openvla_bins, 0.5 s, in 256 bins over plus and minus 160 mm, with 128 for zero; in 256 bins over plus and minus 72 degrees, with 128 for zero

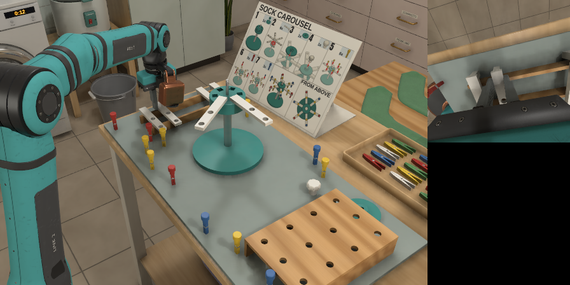R -168 -121 1405, 2 79 61, 83 -35 42, 22. Camera 807, -3 -79 -61

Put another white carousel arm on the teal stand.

150 96 92 128 117 120 0
